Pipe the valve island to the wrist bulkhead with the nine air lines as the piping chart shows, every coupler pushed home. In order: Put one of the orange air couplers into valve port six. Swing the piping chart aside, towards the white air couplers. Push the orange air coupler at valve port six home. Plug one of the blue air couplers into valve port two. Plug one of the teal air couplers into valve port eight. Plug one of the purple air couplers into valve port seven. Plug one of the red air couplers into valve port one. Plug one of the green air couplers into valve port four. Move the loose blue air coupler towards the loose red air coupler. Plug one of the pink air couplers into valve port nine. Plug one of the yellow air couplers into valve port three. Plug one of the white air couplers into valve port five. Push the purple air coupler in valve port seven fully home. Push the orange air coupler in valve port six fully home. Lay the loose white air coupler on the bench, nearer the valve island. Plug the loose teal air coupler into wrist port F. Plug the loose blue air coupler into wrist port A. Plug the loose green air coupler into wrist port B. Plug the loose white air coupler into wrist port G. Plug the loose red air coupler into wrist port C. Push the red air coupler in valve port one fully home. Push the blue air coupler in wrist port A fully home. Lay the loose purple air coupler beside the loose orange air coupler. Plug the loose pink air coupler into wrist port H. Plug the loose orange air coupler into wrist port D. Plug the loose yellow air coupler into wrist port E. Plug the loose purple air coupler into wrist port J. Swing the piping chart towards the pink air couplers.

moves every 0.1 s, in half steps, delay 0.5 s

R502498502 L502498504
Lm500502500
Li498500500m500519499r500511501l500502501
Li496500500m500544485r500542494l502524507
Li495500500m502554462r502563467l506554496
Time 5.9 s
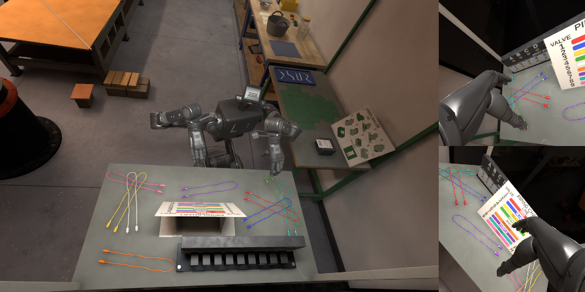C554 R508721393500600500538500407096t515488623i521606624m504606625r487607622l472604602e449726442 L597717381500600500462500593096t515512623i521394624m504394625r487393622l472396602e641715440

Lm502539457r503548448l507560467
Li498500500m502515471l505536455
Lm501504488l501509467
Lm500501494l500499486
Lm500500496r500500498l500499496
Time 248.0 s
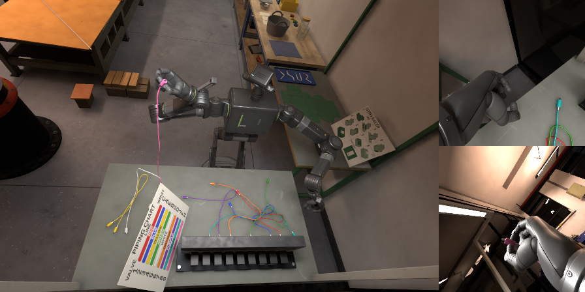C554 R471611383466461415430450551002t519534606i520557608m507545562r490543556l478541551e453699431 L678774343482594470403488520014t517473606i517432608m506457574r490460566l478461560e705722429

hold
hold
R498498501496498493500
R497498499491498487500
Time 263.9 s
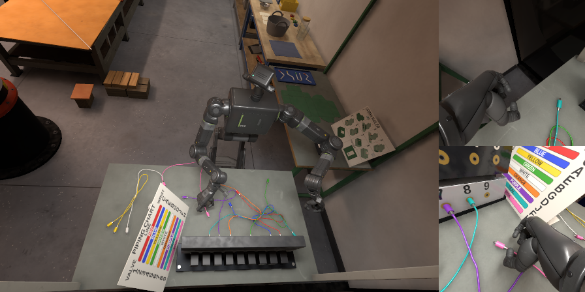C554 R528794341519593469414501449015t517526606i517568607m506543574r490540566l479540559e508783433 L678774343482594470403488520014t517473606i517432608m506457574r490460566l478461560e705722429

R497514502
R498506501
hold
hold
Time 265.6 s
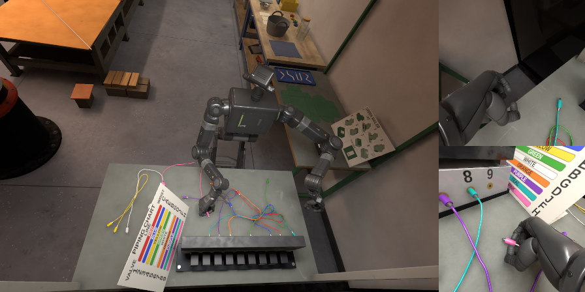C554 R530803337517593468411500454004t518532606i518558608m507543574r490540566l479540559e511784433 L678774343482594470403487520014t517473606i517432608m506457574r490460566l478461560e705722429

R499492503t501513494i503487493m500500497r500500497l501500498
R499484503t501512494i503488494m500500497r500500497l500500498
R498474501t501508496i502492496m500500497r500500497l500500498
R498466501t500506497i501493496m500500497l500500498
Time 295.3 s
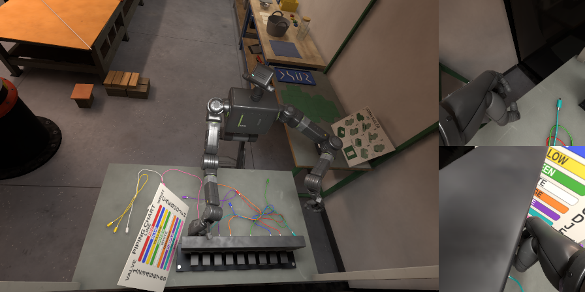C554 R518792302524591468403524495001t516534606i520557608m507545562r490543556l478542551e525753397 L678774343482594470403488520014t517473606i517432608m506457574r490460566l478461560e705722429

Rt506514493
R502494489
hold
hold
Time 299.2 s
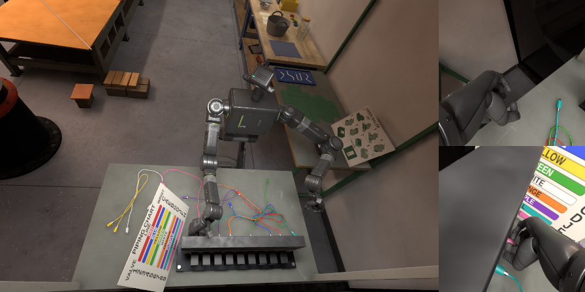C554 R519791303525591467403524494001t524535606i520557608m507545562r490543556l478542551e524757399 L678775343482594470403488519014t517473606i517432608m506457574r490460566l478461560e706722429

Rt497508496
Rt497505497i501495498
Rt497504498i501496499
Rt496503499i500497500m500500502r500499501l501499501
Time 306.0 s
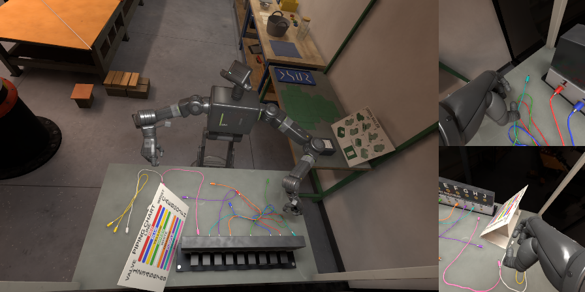C554 R458724377535593494484500401014t518526606i517568608m506544574r490540566l478540559e421737450 L641774337481594471404487524014t517473606i517432608m506457574r490460566l478461560e675722422

B504432488
B503435488
B503437488
B503441489
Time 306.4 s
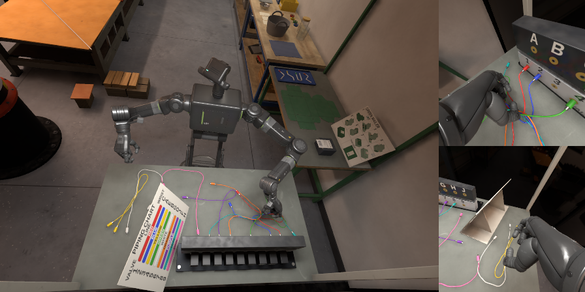C554 R428724379535593493481500402014t518526606i517568608m506544574r490540566l478540559e394737453 L609774332480594471404488527014t517473606i517432608m506457574r490460566l478461560e646722416

B503444490
B502450491
B502456492
B502462493
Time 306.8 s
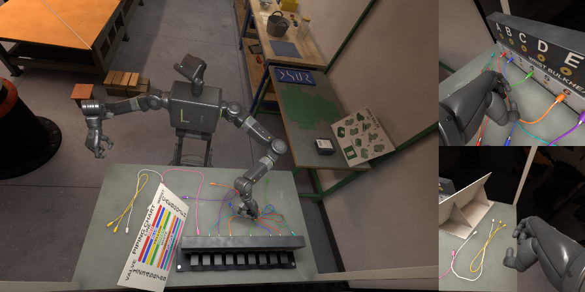C554 R395725382535593492477500403014t518526606i517568608m506544574r490540566l478540559e364737457 L575774329479594472405488530014t517473606i517432608m506457574r490460566l478461560e616722411

B502469494
B501476496
B501483497
B501491498
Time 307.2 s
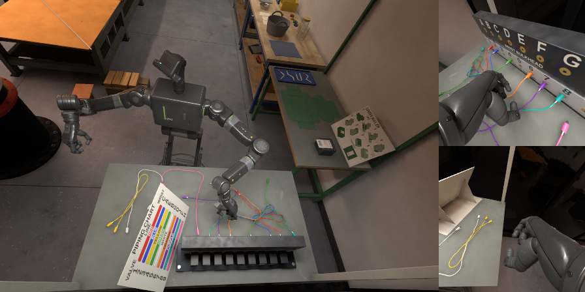C554 R370725385535593491474500403014t518526606i517568608m506544574r490540566l478540559e341737461 L548774327478594473406488533014t517473606i517432608m506457574r490460566l478461560e590722408

hold
hold
hold
hold
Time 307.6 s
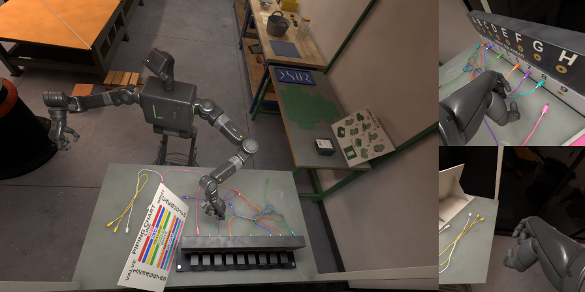C554 R357725387535593490473500404014t518526606i517568608m506544574r490540566l478540559e327737464 L534774326478594473407488534014t517473606i517432608m506457574r490460566l478461560e576722406

hold
hold
hold
hold
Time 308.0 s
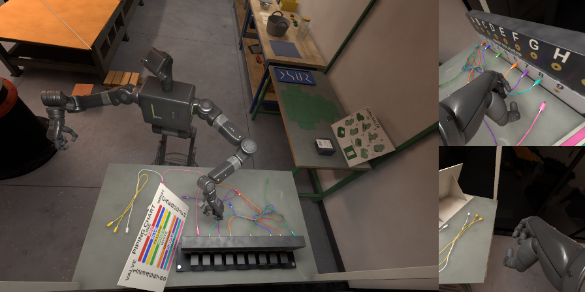C554 R356724388534593490473500404014t518526606i517568608m506544574r490540566l478540559e324737465 L533774326477594473407488535014t517473606i517432608m506457574r490460566l478461560e573722406

hold
E507500
E526500
E556500
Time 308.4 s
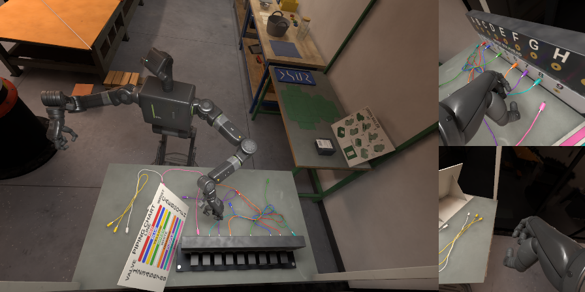C554 R355724388534593490473500404014t518526606i517568608m506544574r490540566l478540559e324737465 L532774326478594473407488535014t517473606i517432608m506457574r490460566l478461560e573722406

E589500
E620500
E642500
E654500
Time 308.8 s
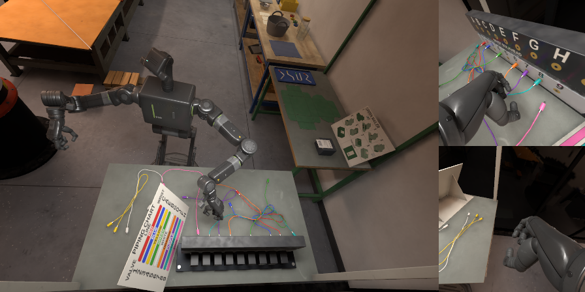C554 R356724388534593490473500404014t518526606i517568608m506544574r490540566l478540559e324737465 L532774326477594473407488535014t517473606i517432608m506457574r490460566l478461560e573722406

E654500
E645500
E625500
E596500
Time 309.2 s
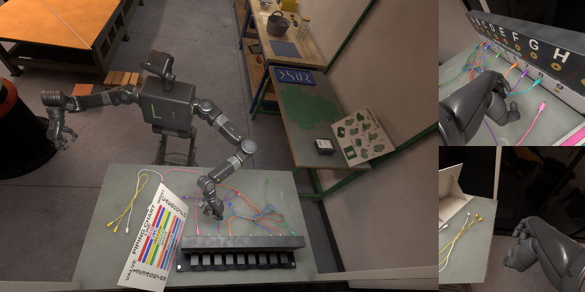C554 R355724388534593490473500404014t518526606i517568608m506544574r490540566l478540559e324737465 L532774326478594473407488535014t517473606i517432608m506457574r490460566l478461560e573722406

E560500
hold
hold
hold
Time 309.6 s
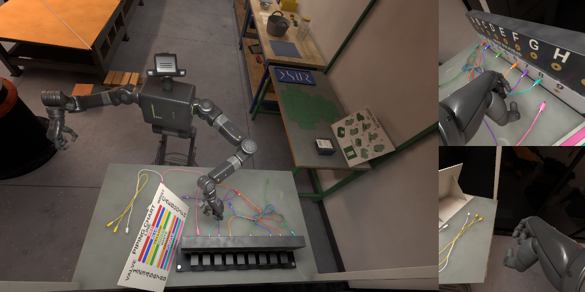C554 R356724388534593490473500404014t518526606i517568608m506544574r490540566l478540559e324737465 L532774326478594473407488535014t517473606i517432608m506457574r490460566l478461560e573722406

hold
hold
hold
L473510490498494496500t500502500i500498500
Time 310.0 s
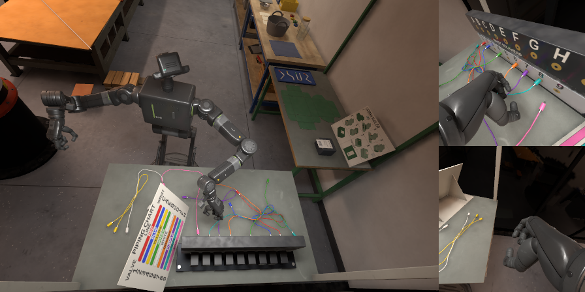C554 R356724388534593490473500404014t518526606i517568608m506544574r490540566l478540559e324737465 L532774326477594473407488535014t517473606i517432608m506457574r490460566l478461560e573722406

L447524480495486492500
L426552474492478487500t500502500
L434572476491476485500
L457578486494480487500
L484564495495486492500e458530480
L502536501
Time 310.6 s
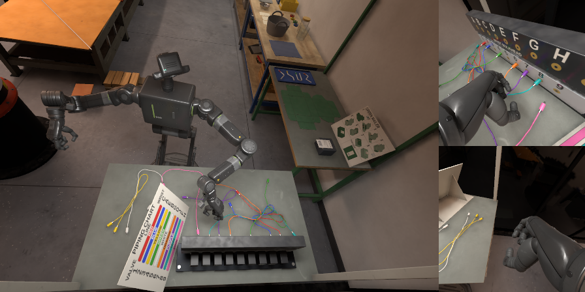C554 R356724388534593490473500404014t518526606i517568608m506544574r490540566l478540559e324737465 L532775325478594472407488534015t517474606i517432608m506457574r490460566l478461560e572723405

L503512502498498499500
hold
hold
hold
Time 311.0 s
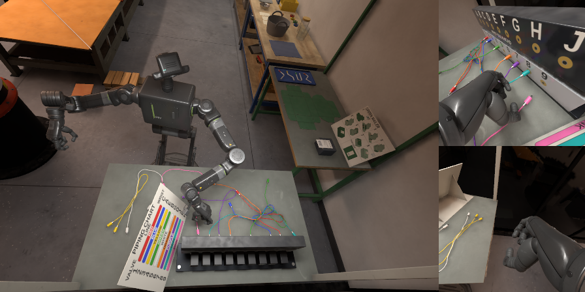C554 R355725387534593490473500404014t518526606i517568608m506544574r490540566l478540559e324737465 L519787321491594466402498520017t517476606i517430608m506457574r490460566l478461560e557731394

L499510487
L497522475500498500500
L496534466
L497538465
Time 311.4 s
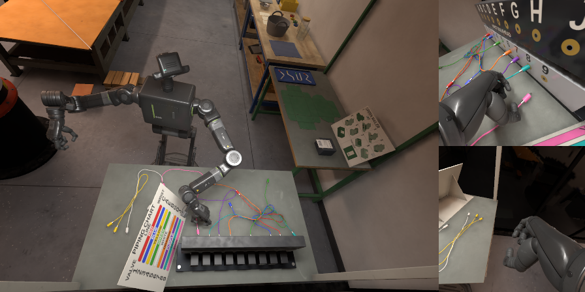C554 R356724388534593490473500404014t518526606i517568608m506544574r490540566l478540559e324737465 L519792321494593465402500517017t517476606i517430608m506457574r490460566l478461560e555733393

L497538475
L499532487
L501524498
L500516500
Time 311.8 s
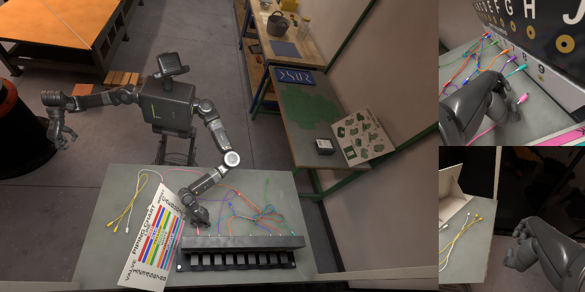C554 R355724388534593490473500404014t518526606i517568608m506544574r490540566l478540559e324737465 L519795317494594465401500517017t517476606i517430608m506457574r490460566l478461560e552734392

hold
hold
hold
Lt500495500i500505500
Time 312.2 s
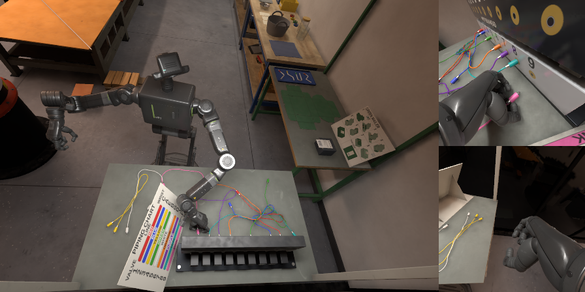C554 R355724387534593490473500404014t518526606i517568608m506544574r490540566l478540559e324737465 L518802313494594465401500516018t517476606i517430608m506457574r490460566l478461560e547737390

L503500502
Li500505500
Li501505500
L502500501t500499500i500505500
Lt500498500i500505500
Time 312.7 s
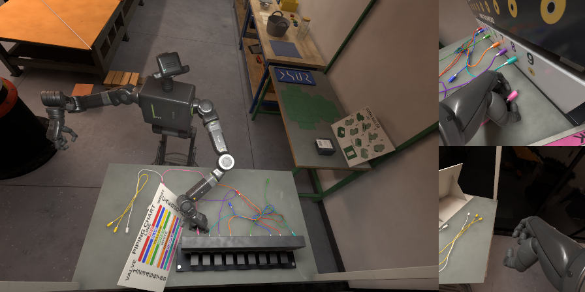C554 R355724388534593490473500404014t518526606i517568608m506544574r490540566l478540559e324737465 L518804313494594465401500516017t517476606i517430608m506457574r490460566l478461560e546739390

Lt500497500i500505500
Lt500496500i500505500
Lt500498500i500503500
Lt501496498i501505497m500500499r500500499l500499499
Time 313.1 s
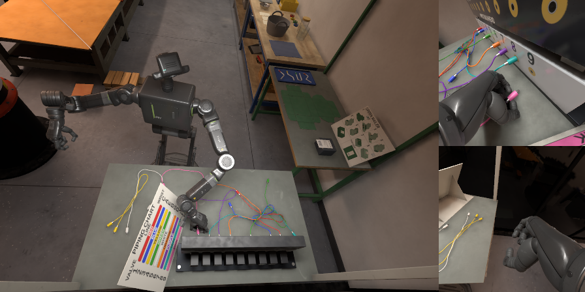C554 R355724388534593490473500404014t518526606i517568608m506544574r490540566l478540559e324737465 L518804313494593465401500516009t517471606i518437608m506457574r490460566l478461560e546739391

Lt501490495i502511493m500500497r500500497l501499498
Lt502488494i503513492l501499497
L502496501t501493497i502508496m501500497r500500497
L502490501t501496498i501505497m501500497r500500497l501500498
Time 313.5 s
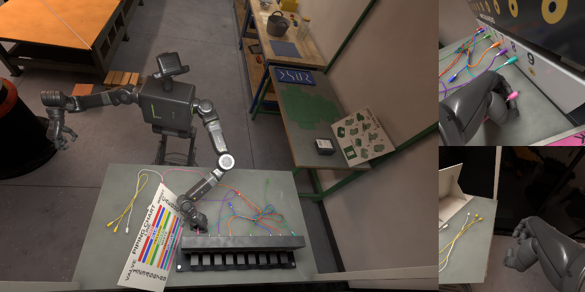C554 R355724388534593490473500404014t518526606i517568608m506544574r490540566l478540559e324737465 L518804313494593465401500516004t517468607i518441609m506457574r490460566l478461560e546739391

L502482501m500500497r500500497l500500498
L502474501m500500497r500500497l500500498
L502466501m500500497r500499497l500500498e508482498
L502460501e509476497
